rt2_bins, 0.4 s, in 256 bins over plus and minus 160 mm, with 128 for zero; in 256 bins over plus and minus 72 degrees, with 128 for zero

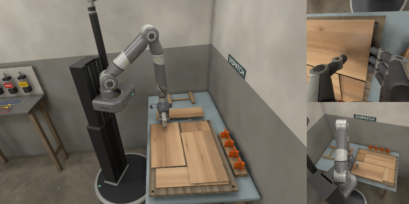R 370 140 97, 10 -26 -96, -34 90 -28, 65, tips 0 -45 176, 30 43 178, 0 43 178, -30 43 178. Base. Camera 772 -969 1041, -33 78 -53, 94 34 -9

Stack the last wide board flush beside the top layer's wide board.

0 135 110 128 128 127 128 150 128 128 128 128 128 128 128 127 128 128 127 127 128 128 128
